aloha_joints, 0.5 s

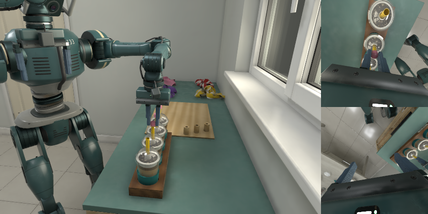R joints 123 38 -90 112 -58 99 -103, 350 -121 392, 0 0 -100, 0 100 0, 110. L joints 94 33 -95 87 -86 87 1, 511 147 203, -1 0 -100, -80 -60 1, 19. Torso joints 411. Base. Camera 1018 -344 530, -65 67 -36, 72 70 1
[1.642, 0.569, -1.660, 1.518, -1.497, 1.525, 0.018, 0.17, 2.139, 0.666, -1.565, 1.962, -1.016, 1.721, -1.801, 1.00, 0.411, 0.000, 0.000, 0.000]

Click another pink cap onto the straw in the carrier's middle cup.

[1.619, 0.570, -1.670, 1.516, -1.514, 1.502, 0.017, 0.00, 2.139, 0.665, -1.566, 1.960, -1.017, 1.722, -1.802, 1.00, 0.411, 0.000, 0.000, 0.000]
